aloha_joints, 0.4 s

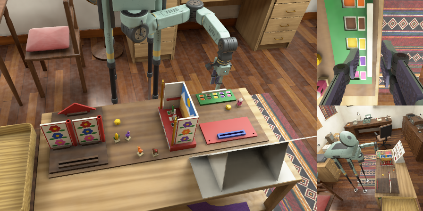R joints -116 93 86 111 86 93 91, 453 404 822, 0 -1 -100, -100 -7 1, 33. Torso joints 613. Base. Camera 1439 -100 1782, -66 14 -74, 15 99 5
[-2.026, 1.616, 1.506, 1.931, 1.496, 1.621, 1.592, 0.27, 0.613, 0.000, 0.000, 0.000]

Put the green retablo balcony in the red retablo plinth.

[-2.026, 1.612, 1.514, 1.936, 1.507, 1.614, 1.591, 0.27, 0.613, 0.000, 0.000, 0.000]
